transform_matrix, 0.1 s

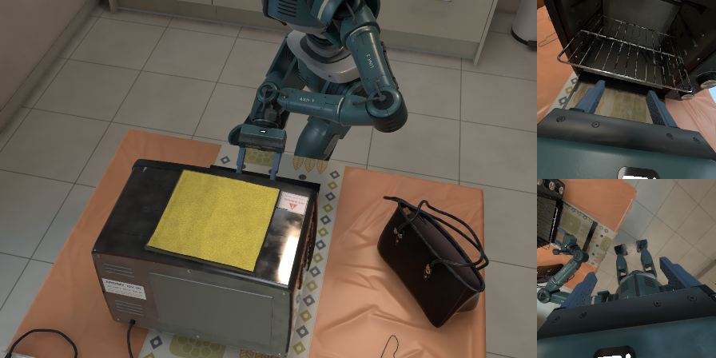R 352 2 1375, 0 0 -100, 0 -100 0, 110. L 437 398 933, 61 63 -48, 72 -69 0, 73. Camera 980 1274 2041, -37 -56 -74, -84 54 2
right matrix: 1.000 0.000 0.002 0.352 0.000 -1.000 0.003 0.002 0.002 -0.003 -1.000 1.375; gripper: 0.110
left matrix: 0.334 0.719 0.609 0.437 0.348 -0.695 0.629 0.398 0.876 0.002 -0.482 0.933; gripper: 0.073

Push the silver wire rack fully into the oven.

left matrix: 0.281 0.719 0.635 0.444 0.291 -0.695 0.658 0.402 0.914 0.000 -0.405 0.926
